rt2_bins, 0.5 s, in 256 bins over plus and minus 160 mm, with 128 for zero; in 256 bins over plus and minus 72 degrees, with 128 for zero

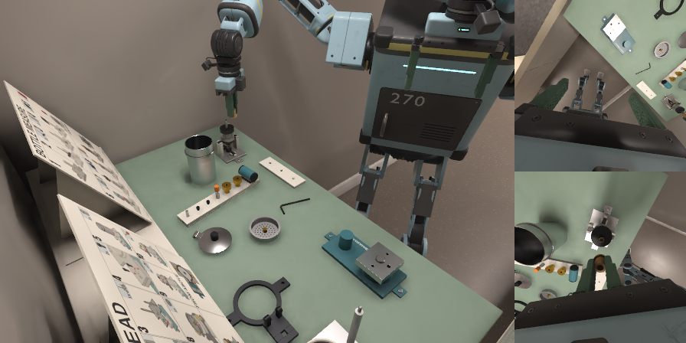R 258 -554 173, 0 0 -100, -100 -4 0, 17. L 432 -16 400, 0 0 -100, 0 -100 0, 110. Camera 1119 -110 666, -73 -31 -61, -37 93 -3

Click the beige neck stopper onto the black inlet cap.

0 122 106 124 129 129 129 234 128 128 128 128 128 128 0
